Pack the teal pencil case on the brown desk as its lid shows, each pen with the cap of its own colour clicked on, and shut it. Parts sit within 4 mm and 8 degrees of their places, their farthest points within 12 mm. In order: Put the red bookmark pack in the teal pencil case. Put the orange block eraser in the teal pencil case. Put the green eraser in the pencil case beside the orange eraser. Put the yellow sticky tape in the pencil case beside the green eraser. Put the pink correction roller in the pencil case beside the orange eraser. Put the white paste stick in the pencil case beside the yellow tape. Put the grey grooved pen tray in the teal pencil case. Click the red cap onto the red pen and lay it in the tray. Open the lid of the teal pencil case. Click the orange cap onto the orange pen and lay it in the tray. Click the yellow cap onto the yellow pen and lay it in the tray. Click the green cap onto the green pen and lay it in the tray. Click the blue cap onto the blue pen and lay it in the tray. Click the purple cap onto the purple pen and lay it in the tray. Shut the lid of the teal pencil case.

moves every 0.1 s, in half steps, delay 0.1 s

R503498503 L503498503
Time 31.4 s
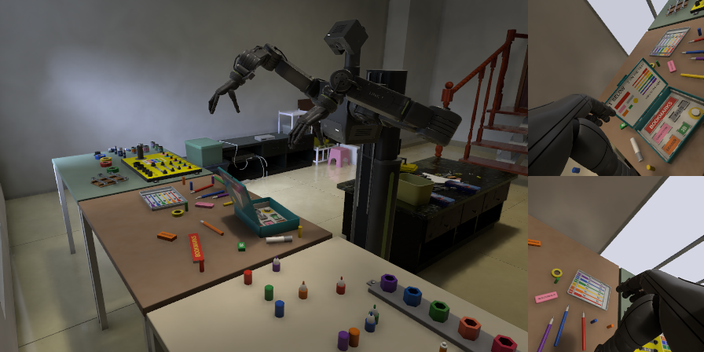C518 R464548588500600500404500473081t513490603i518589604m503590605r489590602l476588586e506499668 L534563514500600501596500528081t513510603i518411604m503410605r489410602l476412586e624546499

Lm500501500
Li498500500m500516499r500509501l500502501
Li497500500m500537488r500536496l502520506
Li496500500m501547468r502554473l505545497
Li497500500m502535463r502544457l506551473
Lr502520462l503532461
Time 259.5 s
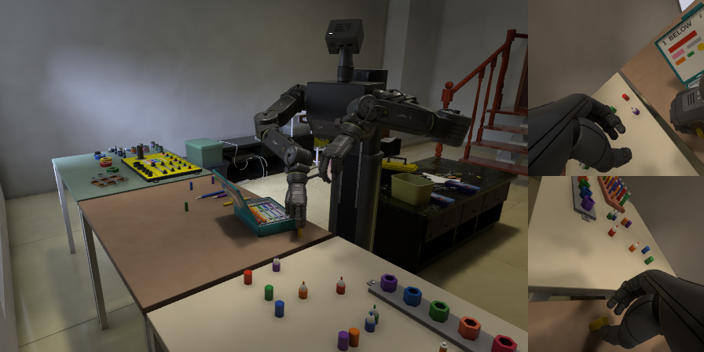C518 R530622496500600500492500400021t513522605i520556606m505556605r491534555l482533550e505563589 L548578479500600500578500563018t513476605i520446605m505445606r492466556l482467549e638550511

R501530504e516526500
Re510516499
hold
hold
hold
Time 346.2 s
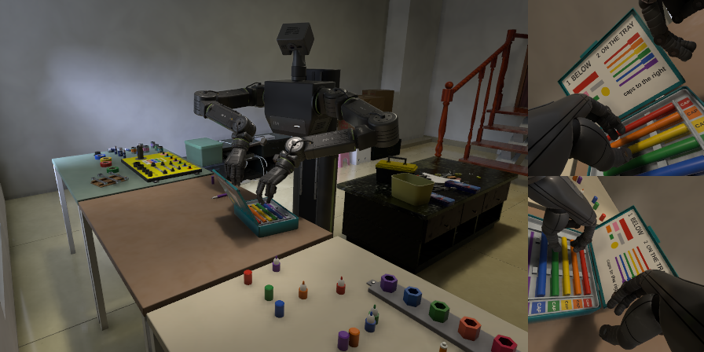C518 R479605550500600500471500404021t513523605i519556606m505556605r492534556l482533550e438546630 L503613524484598488570520568018t512476605i520445606m506446605r492467555l482467550e600556541

hold
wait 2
B499498501
B497492503
B494482506
B491472509
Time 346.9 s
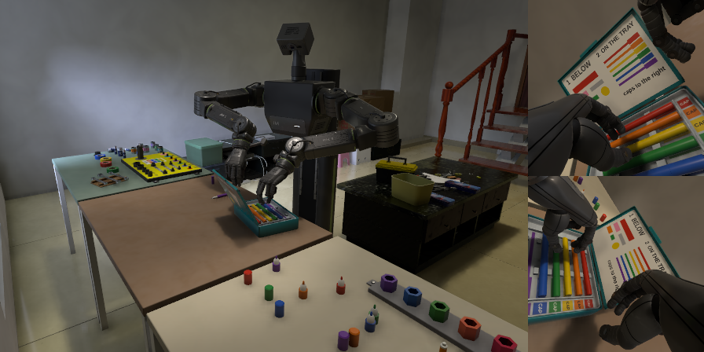C518 R480606550500600500471500404021t513523605i519556606m505556605r492534556l482533550e437546632 L503613525484598488570520569018t512476605i520445606m506446605r492467555l482467550e599556545

B488462512
B486454515
B484447517
B482441519
B480437521
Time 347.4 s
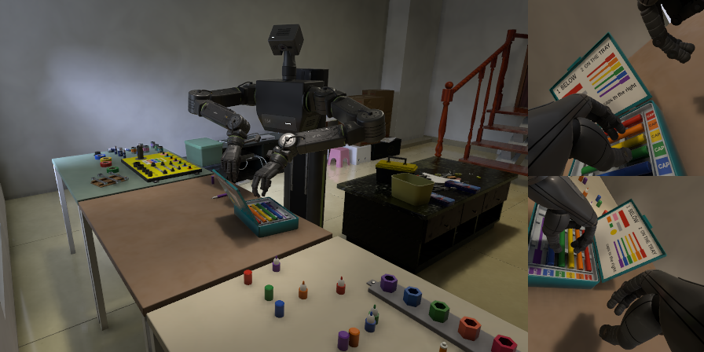C518 R472605567500600500476500403021t513523605i519556606m505556605r492534556l482533550e425546648 L497613544485598487567520572018t512476605i520445606m506446605r492467555l482467550e592556570

B480434522
B479432523
B479432523
B480433522
B481436521
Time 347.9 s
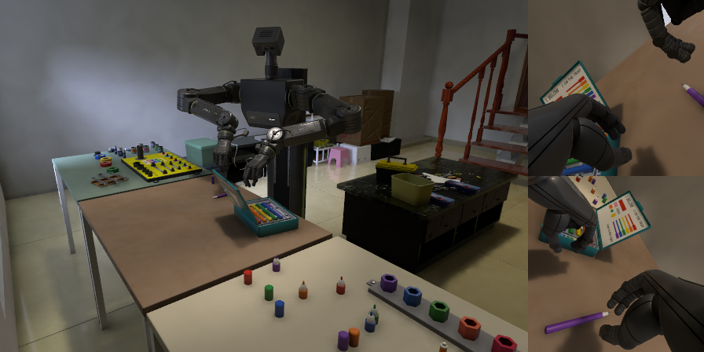C518 R460605593500600500484500401021t513523605i519556606m505556605r492534556l482533550e407546668 L487613571486598486560520577018t512476605i520445606m506446605r492467555l482467550e579556604

B482440520
B483446518
B485453515
B488461513
B491470510
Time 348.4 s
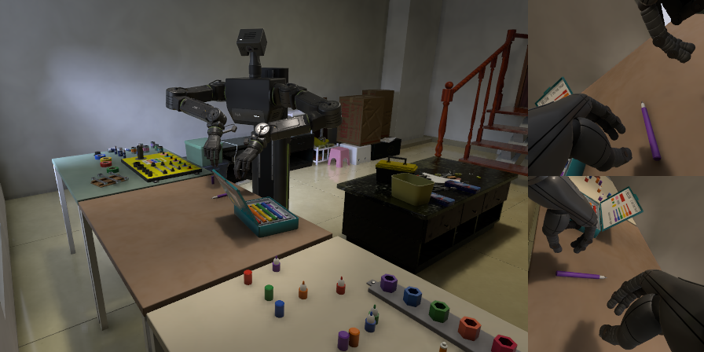C518 R448605612500600500491500400021t513523605i519556606m505556605r492534556l482533550e391546683 L477613592487598485555520581018t512476605i520445606m506446605r492467555l482467550e568556630

B493480507
R503500500 B496490503
hold
hold
hold
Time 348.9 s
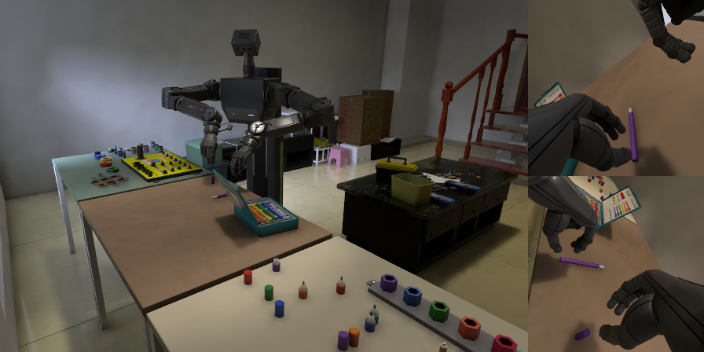C518 R446605617500600500492500400021t513523605i519556606m505556605r492534556l482533550e388546686 L474613598488598484554520582018t512476605i520445606m506446605r492467555l482467550e565556635

hold
hold
R482500494494500500500 L494498500502490499500t500502500i500498500m500498500
R463506479490500501500 L491500492502480499500
R432508458480500501500 L484502485505462496500
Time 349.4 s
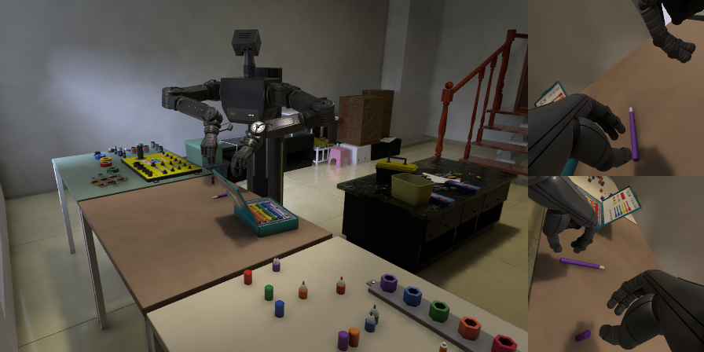C518 R445605616500600499492499400021t513523605i519556606m505556605r492534556l482533550e387546687 L474613597488598485552519583019t512477605i520445606m506445605r492467555l482467550e564557635

R407510441471500504500 L478504477507448496500
R382508425463500503500e465526530 L471504469509432495500
R367510414459500504500e468530530 L467506465512422495500e390510458
R363516412460500503500e475536527 L463508463515414495500e365456447
R375520423466500503500e486540520 L463508463516412497500e347404447
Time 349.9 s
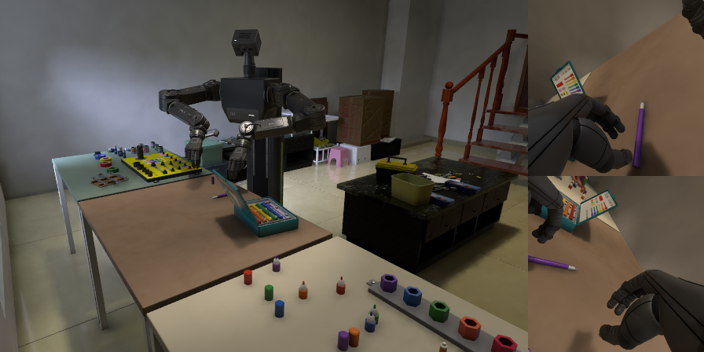C518 R425607602499598479492479403021t513523605i519556606m505556605r492534556l482533550e381551692 L470615592496599488517512598022t512478605i520443606m506444605r492467555l482467550e547559628

R442520473486500502500e494526511 L466504458513410497500e337382458
R521514527506500500500e500508503 L471500454511410498500e341394478
R590510573523500499500e509490489 L475496456508416501500e357424494
R626506594536500498500e520480477 L479496463507424502500e375452502
R632508598540500497500e532478470 L481496472505440503500e401474511
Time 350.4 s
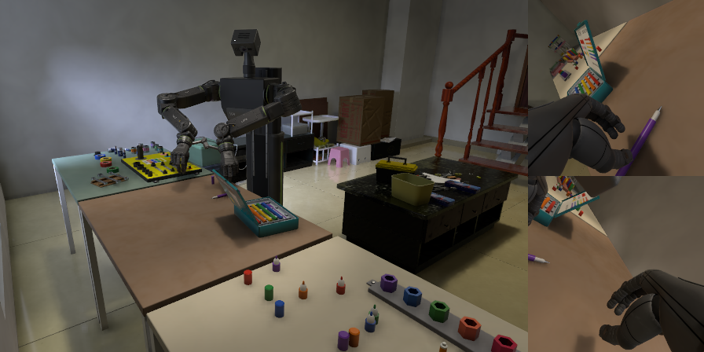C518 R422611601499597476493476403021t513523605i519556606m505556605r492534556l482533550e381553693 L463617584501600497459503591022t512478605i520443606m506444605r492467555l482467550e519541622

R622508593540500497500e537482466 L486498481504456502500e427482510
R598508577533498498500 L490498488e451492508
R575508559526498499500 L495500497501488502500e473494505
R545504537
hold
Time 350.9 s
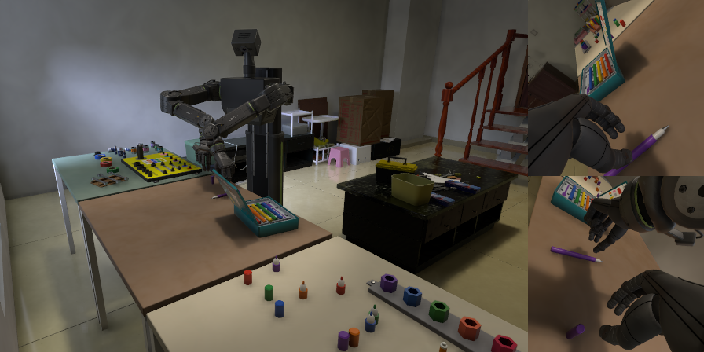C518 R442613617500600497493497400021t513523605i519556606m505556605r492534556l482533550e387550688 L461617580500600500438500579022t512478605i520443606m506444605r492467555l482467550e510538624

hold
hold
hold
hold
R501514502 L501512502
R501530502502502499500 L502528499e480508504
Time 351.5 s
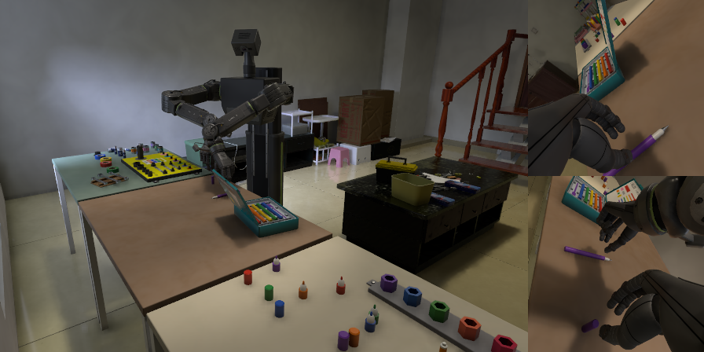C518 R444613619500600500493500400021t513523605i519556606m505556605r492534556l482533550e387550687 L461617580500600500438500579022t512478605i520443606m506444605r492467555l482467550e510538624

R501550502 L500548500
R500562503 L500560500
R500558503500500500500 L501558502
R500548503 L503548503
R500530503 L501528504
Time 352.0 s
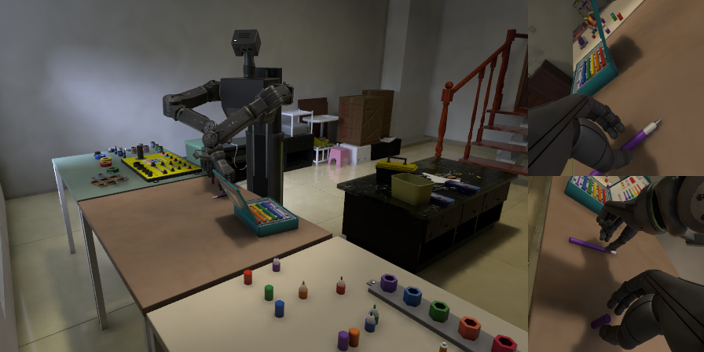C518 R444623619500600501492501400021t513523605i519556606m505556605r492534556l482533550e389557687 L461626580500600500438500579022t512478605i520443606m506444605r492467555l482467550e506543624

hold
hold
hold
hold
Rt500503500i500496500m500497500 L501500502
Rt500505500i500493500m500495500 Lt501501499i501500499
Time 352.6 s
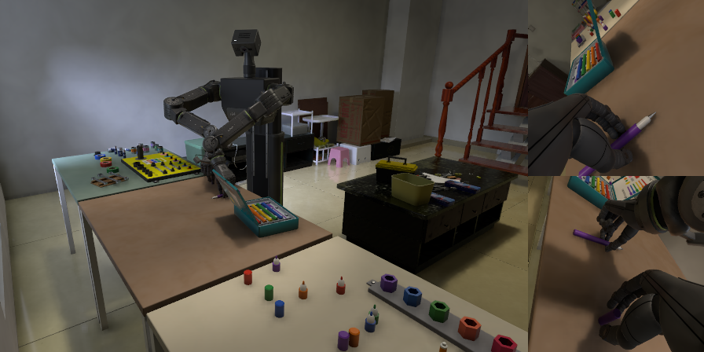C518 R444626619500600500493500400021t513523605i519556606m505556605r492534556l482533550e389558688 L461629580500600500438500579022t512478605i520443606m506444605r492467555l482467550e506544625

Rt500505500m500495500
Rt500505500i500493500m500495500
Rt500505500i500493500m500495500
Rt500505500i500493499m500495500 Li499500500m500499500
Rt500500499i500498499m500494500 Lt499500501
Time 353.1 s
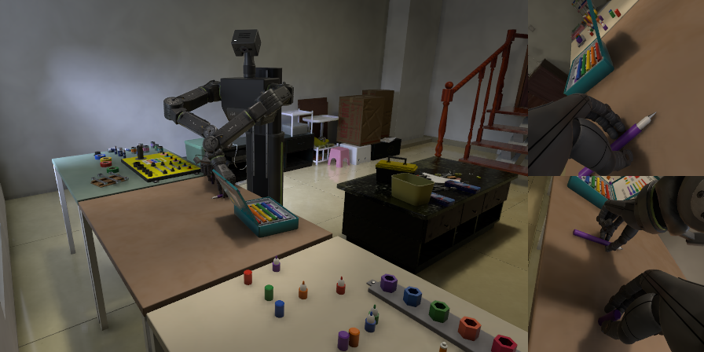C518 R444626619500600500493500400007t513529605i520548607m505548606r492534556l482533550e389558688 L461629580500600500438500579022t513479604i521443605m506444605r492467555l482467550e506544625

Rm500494500
Rt501507498i499495499m500499499l500500499
Rt501512497i499493498m500500498r500500498l500500498
Rt500510498
Rm500498498r500500497l501500498
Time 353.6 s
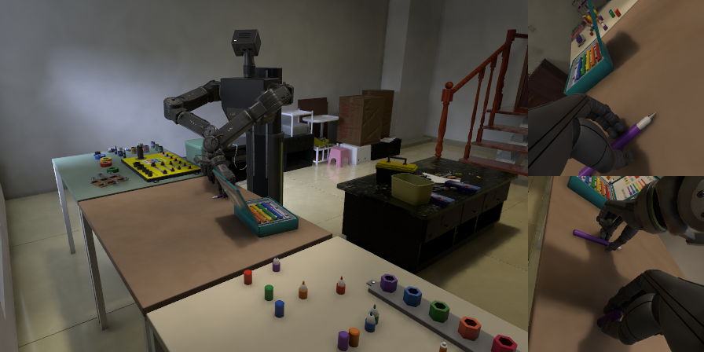C518 R444626619500600500493500400004t512529604i521546606m505546605r492534555l482533549e389558688 L461629580500600500438500579022t513478605i520443605m506443605r492467555l482467550e506544625

Rl501500498
Rt503507498r500500498 Lt499500499
hold
Rr500501498l500501499
hold
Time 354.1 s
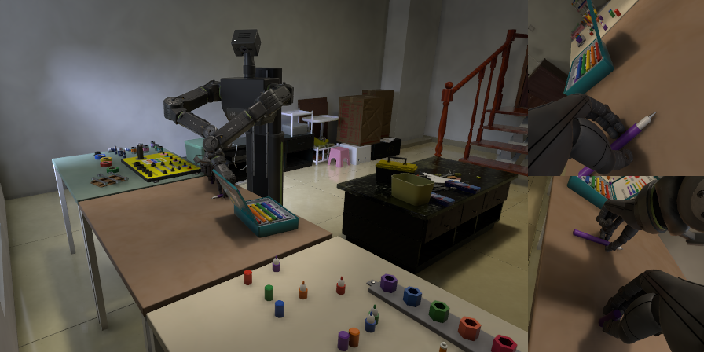C518 R444626619500600500493500400004t512529605i521545606m505546605r492534552l483533547e389558688 L461629580500600500438500579022t512478604i520443605m506443605r492467555l482467550e506544625

hold
R501498502t502508498r499501499l500500499
Lt500500501
Rt503509498
Rr500500499
Lt501500500
Ri498493498
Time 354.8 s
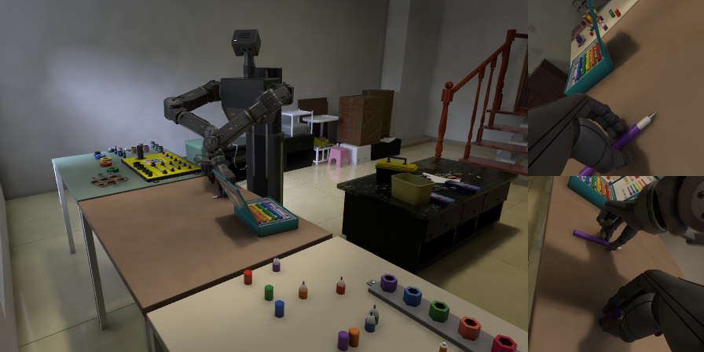C518 R444625619500600500493500400004t512530605i521546606m505546605r492535550l482534545e389558688 L461629580500600500438500579022t512478605i520443605m506443605r492467555l482467550e506544625

Rl500501499
Rm500497499
Rt502509497
Rr500501499
Ri497492497
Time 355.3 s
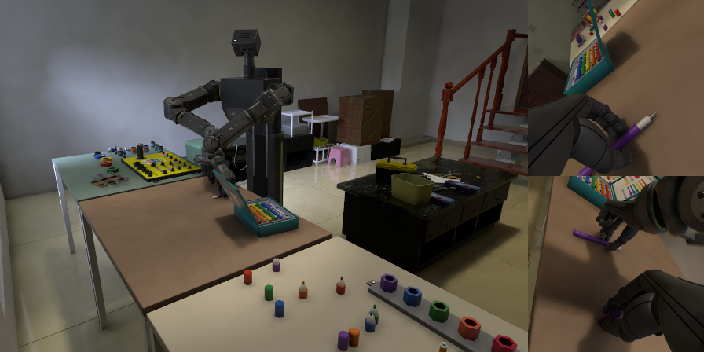C518 R444625619500600500493500400004t513530605i521546606m505546605r492535549l482535544e389558688 L461629580500600500438500579022t512478604i520443605m506443605r492467555l482467550e506544625

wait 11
Lt501501500
hold
hold
Lt501500500
hold
hold
hold
hold
hold
hold
hold
hold
Lm499500500
Rt503510497m500498500l500500499
Lt500500501
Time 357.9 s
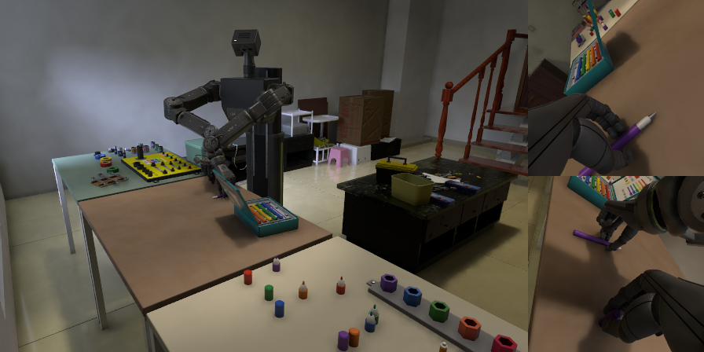C518 R444625619500600500493500400004t513529605i520546606m505546605r492536548l482535544e389558688 L461629580500600500438500579022t513478604i520443605m505443605r492467555l482467550e506544625

hold
Lm501500500
hold
hold
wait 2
Lt500500499
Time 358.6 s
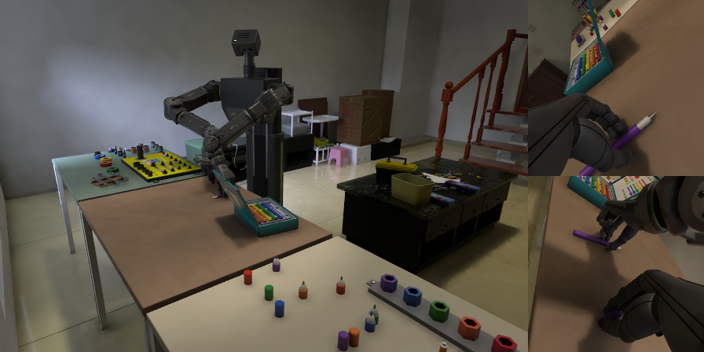C518 R444625619500600500493500400004t513529605i520546606m505546606r492536548l482535543e389558688 L461629580500600500438500579022t513478604i520443605m506443605r492467555l482467550e506544625

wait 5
R500496503 L500496503
R500482503 L500482503
R501464502e496478498 L501464502
R500446503e493466498 L501446502495502507500
R497432503e489454499 L501436504487506516500
R481420506 L496432514473512533500e562444492
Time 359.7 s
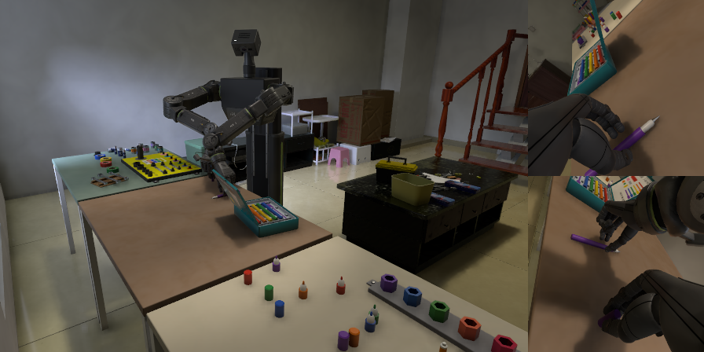C518 R444620619500600500493500400004t513529605i520546606m505546606r492536548l482535543e388554687 L461624580498600499439500579022t513478604i520443605m506443605r492467555l482467550e509540624

R465406509 L488430526464516550500e579446493
R450392509 L474432541458520562500e593468494
R441380506 L460436555458522571500e598508495
R439374497 L450440564459524575500e597554496
R446372486e477452522 L441444569459524578500e589588500
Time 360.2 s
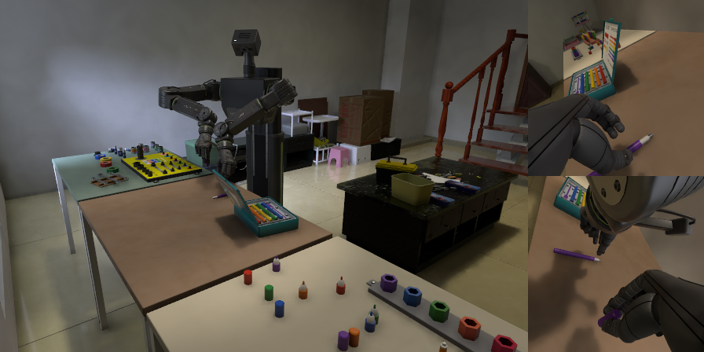C518 R437601619500600500492500400004t513529605i520546606m505546606r492536548l482535543e381541692 L456611585463590477448501586022t513478604i520443605m506443605r492467555l482467550e526536623

R461382473500498500500e492444512 L440452568462522578500e576612506
R476396463 L443462565464520578500e561624513
R488418458 L449474557469518571500e549636524
R500442457 L457486548474516565500e543644534
R509464461 L466496537478514554500e538648547
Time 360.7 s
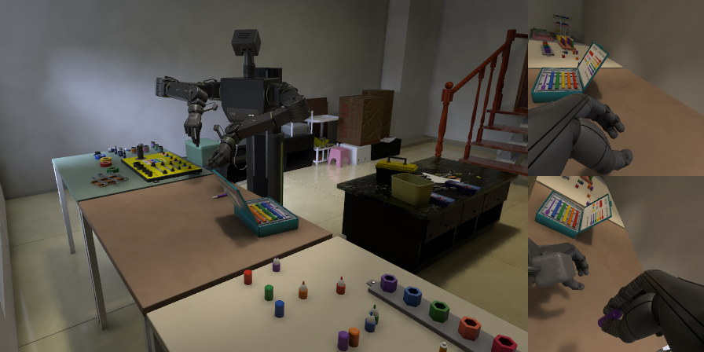C518 R430580613500600500493500400004t513529605i520546606m505546606r492536548l482535543e381532693 L443602597423555468461499592022t513478604i520443605m506443605r492467555l482467550e538558625

R512480465 L474504531481514548500e532648559
R515494469 L480510525483512544500e530646572
R516506473 L483516520484510543500e525648590
R513520475 L485522516485510544500e515660616
R513534481 L489530512485510544500e502668649
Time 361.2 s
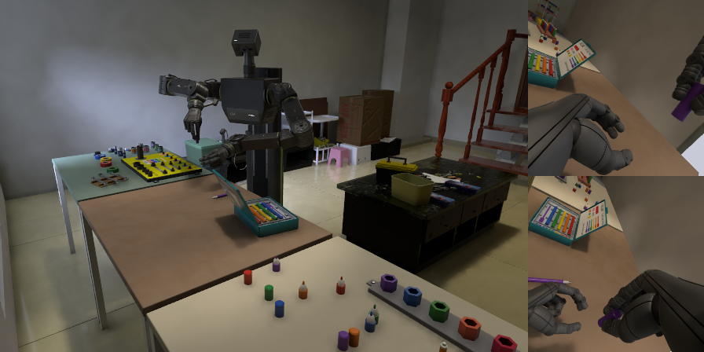C518 R433578606500600500493500400004t513529605i520546606m505546606r492536548l482535543e387532688 L436601603407523472471499596022t513478604i520443605m506443605r492467555l482467550e543586639

R508544488t501510497i499493497m500497498 L500544506487508537500e489660668
R505546496 L508556501489504528500e473638671
R501542502 L514564498495500515500e467602645
R500534503 L511562498e465568612
R500522503 L507546499e473540570
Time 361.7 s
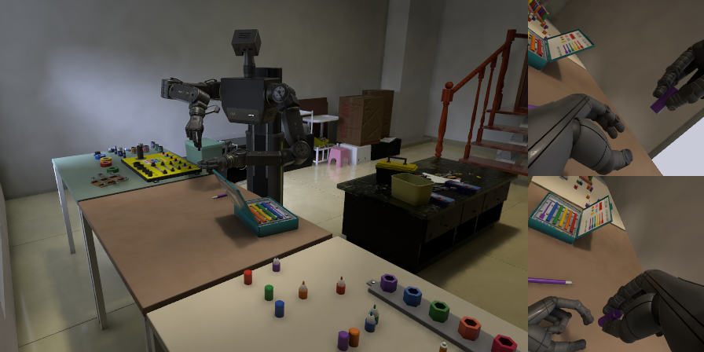C518 R434586604500600500493500400004t512529605i521545606m506546605r492536548l482535543e388536687 L435608604403500476476501597022t513478604i520443605m506443605r492467555l482467550e540611667

hold
hold
Rt503510497
hold
L500500503
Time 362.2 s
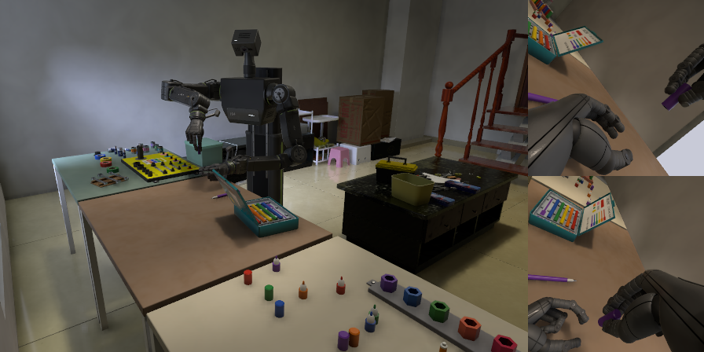C518 R434588604500600500493500400004t512529605i521545606m506546605r492536548l482535543e388537687 L436612604403500475475500597022t513478604i520443605m506443605r492467555l482467550e538613671

hold
hold
hold
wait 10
Rt504510497
hold
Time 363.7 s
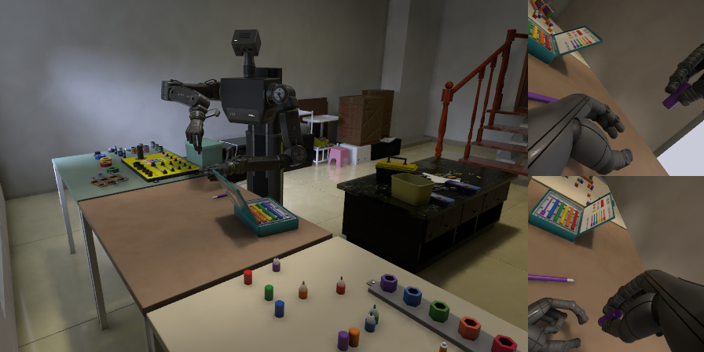C518 R434588604500600500493500400004t513529605i521546606m506546605r492536548l482535543e388537687 L436613604403500475475500597022t513478604i520443605m506443605r492467555l482467550e538613672

hold
hold
Rt501509497i497492497
Rt498509497i498493498
hold
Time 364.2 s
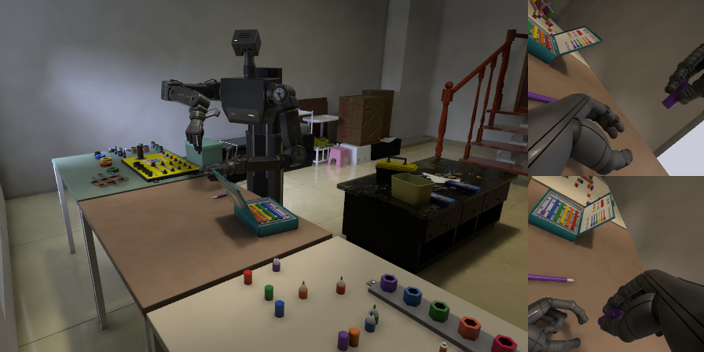C518 R434588604500600500493500400003t515530605i521546606m505546605r492536548l482535543e388537687 L436613604403500475475500597022t513478604i520443605m506443605r492467555l482467550e538613672

hold
Rt501509497
hold
hold
Rt503509498m499496498
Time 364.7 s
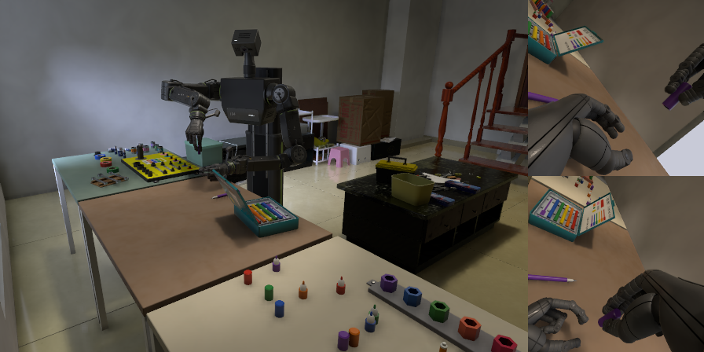C518 R434588604500600500493500400003t512530604i522545606m506546605r492536548l482535543e388537687 L436613604403500475475500597022t513478604i520443605m506443605r492467555l482467550e538613672

hold
hold
hold
hold
hold
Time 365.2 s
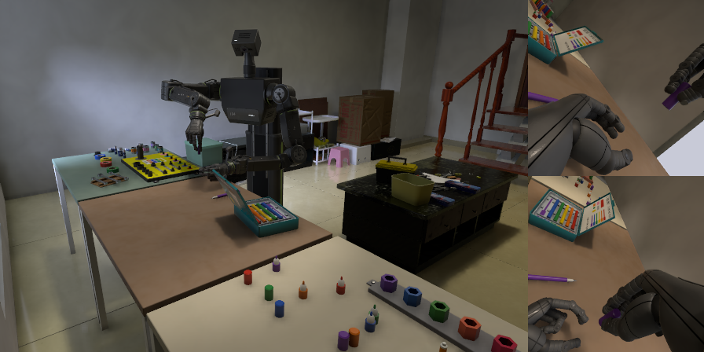C518 R434588604500600500493500400003t514530605i522545606m505546605r492536548l482535543e388537687 L436613604403500475475500597022t513478604i520443605m506443605r492467555l482467550e538613672

hold
hold
Rt502509497i497492497
hold
hold
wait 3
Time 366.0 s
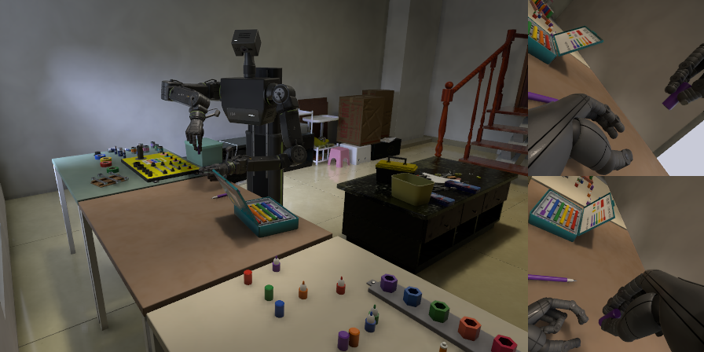C518 R434588604500600500493500400003t514530605i521545606m505546605r492536548l482535543e388537687 L436613604403500475475500597022t513478604i520443605m506443605r492467555l482467550e538613672

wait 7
R485502507500502500500 L506498498502498490500e505494490
R466508516500506500500 L513496491506494479500e513488478
R436518526500512500500 L523496480511488461500e520478459
R411526537500518500500t503510497m500498499 L529496472517484446500e523464435
R383534545500524500500 L537496466522482431500
R368538553500528500500 L541498462529480420500
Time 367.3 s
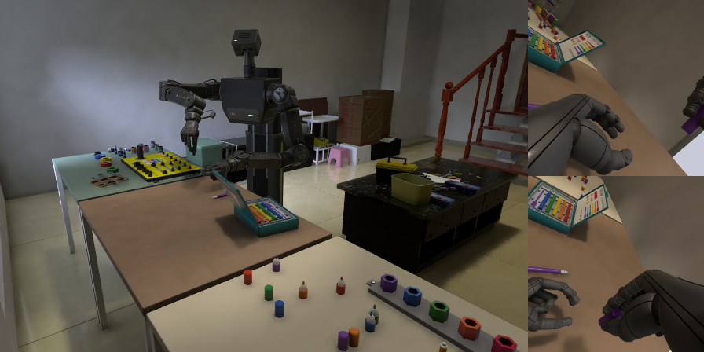C518 R424591607500600500487500401003t514530605i521545606m505546605r492536548l482535543e380539693 L439613600407521469469500595022t513478604i520443605m506443605r492467555l482467550e541609663

R367538554500526500500t499509497i498494498m500497499 L544500459535480415500
R380534551500524500500e444514564 L543502461536480416500e478464437
R412524536500518500500 L534500468531484431500e455456433
R446514523 L507484478521490450500e432494477
R474506512501506502500 L497476481514492467500e371560571
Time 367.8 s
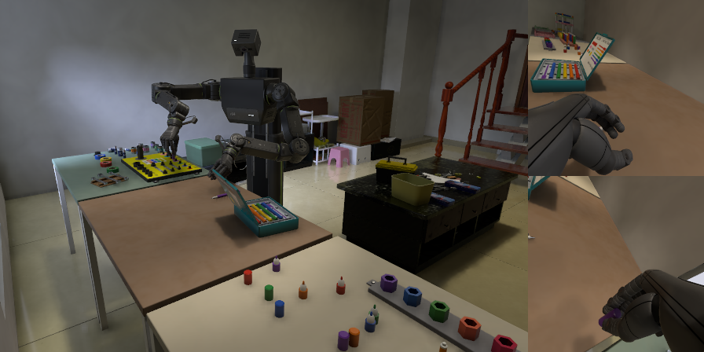C518 R401598616501600500471500404003t513530605i521546606m505546605r492536548l482535543e370541704 L448614592435569469457500590022t513478604i520443605m506443605r492467555l482467550e536601650

R484504509 L514492483513490473500e325594646
R487504509 L531514484516488473500e310580666
R487502509500502500500 L541526486518486472500e328538635
R490502506t502508497l501500501 L532526491516488473500e354502594
R494502502500502500500 L522518495513490478500e397488555
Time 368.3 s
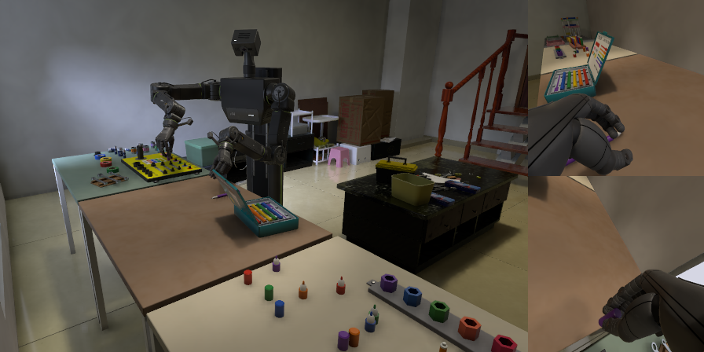C518 R398599618500600500469500405003t513530605i521546606m505546605r492536548l482535543e369542706 L450613589450582473453500588022t513478604i520443605m506443605r492467555l482467550e504612673

Le438488529
hold
R503498503
hold
hold
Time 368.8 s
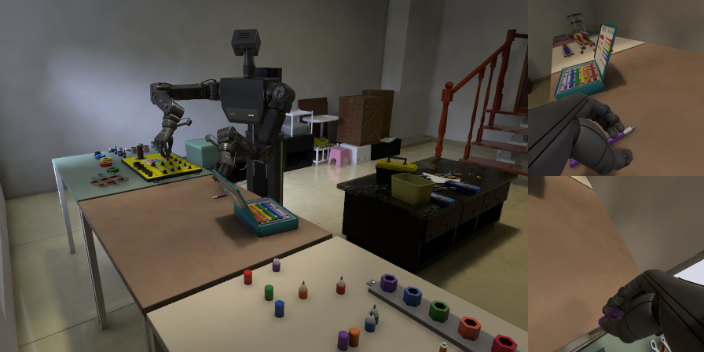C518 R397599618500600500468500405003t514530604i521546606m505546605r492536548l482535544e369542706 L452615588457587476450499586022t513478604i520443605m506443605r492467555l482467550e497611677

hold
Ri497493497l500500499
hold
R503498500 L503498500
hold
hold
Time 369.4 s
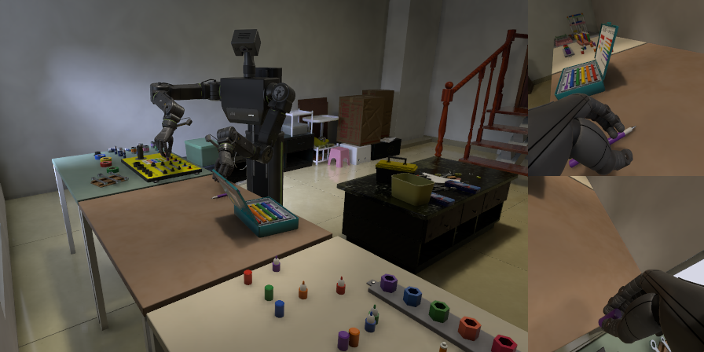C518 R397599618500600500468500405003t514530604i520546606m505546605r492536548l482535543e369542706 L453615588458587476450500586022t513478604i520443605m506443605r492467555l482467550e497611677

Rt500509498 L503500500
hold
hold
hold
hold
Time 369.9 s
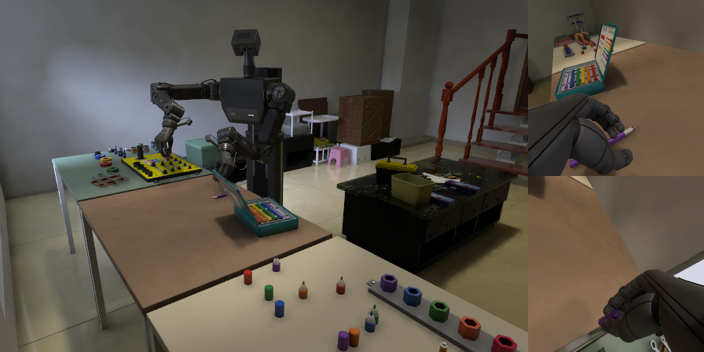C518 R397599618500600500468500405003t513530605i520546606m505546605r492536548l482535543e369542706 L453615588458587475450500586022t513478604i520443605m506443605r492467555l482467550e497611677

R501500502
Re502494496 L501500502e503488500
Re503488495 Le507478505
Re505482493 Le509468508
Re505480493 Le511462509
Re505478493 Le511458509
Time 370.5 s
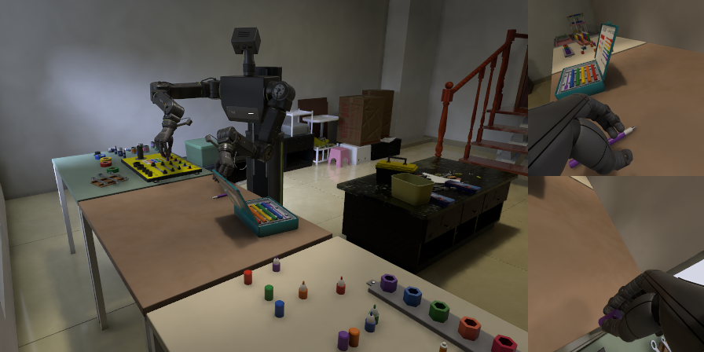C518 R397599618500600500468500405003t513530605i520546606m505546605r492536548l482535543e369539706 L453615588458587475450500586022t513478604i520443605m506443605r492467555l482467550e498607678

Re505478493 Le511456509
Re506478495 L501498502e509458508
R501498502e506482495 Le508462506
Rt502510497i499494498e505486496
hold
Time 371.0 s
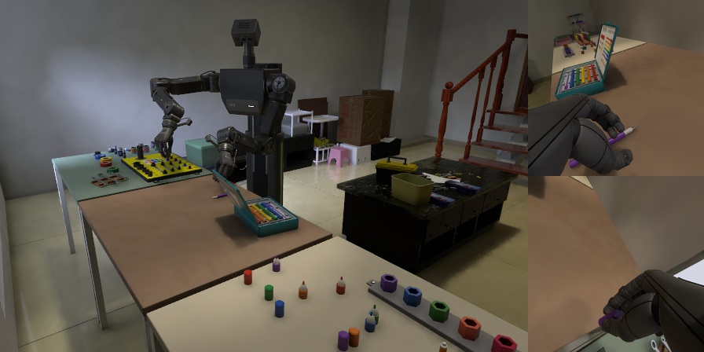C518 R397599618500600500468500405003t513530605i520546606m505546605r492536548l482535543e370535705 L453615588458587475450500586022t513478604i520443605m506443605r492467555l482467550e500600680

hold
hold
hold
R503496500498502501500 L514498485514494477500e494480453
L525498471524488458500e450460442
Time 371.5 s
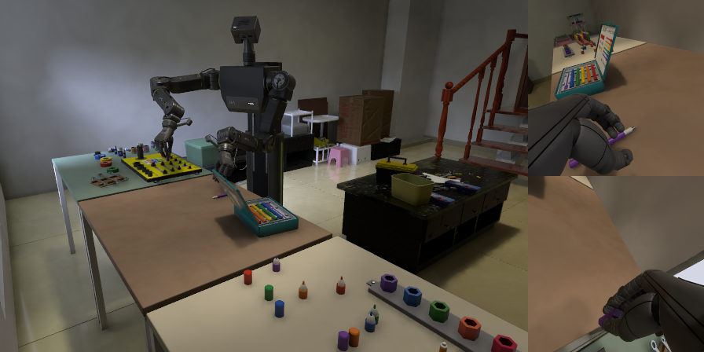C518 R397599618500600500468500405003t514530605i521546606m505546605r492536548l482535543e370534705 L453615588458587476449500586022t513478604i520443605m506443605r492467555l482467550e500598679

L526498469524488458500e440456452
R501500502i497493497
L506498498508496488500
L503498503
Rt500509497i498493498
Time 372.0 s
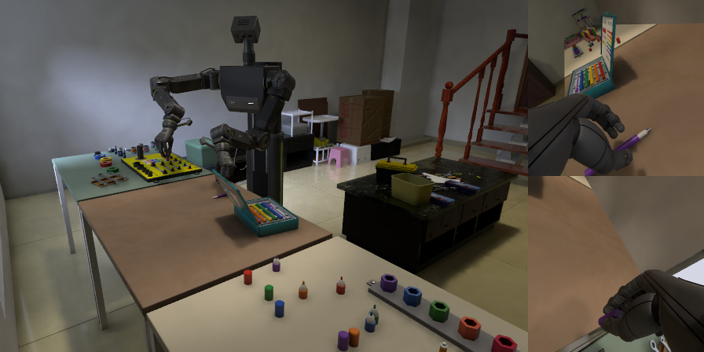C518 R397599617500600500468500405003t514530605i520546606m505546605r492536548l482535543e370534705 L457616584477596485445500583022t513478604i520443605m506443605r492467555l482467550e493593674

hold
hold
L506490498500510500500
L512478492500522500500
L530464477500540500500e547506465
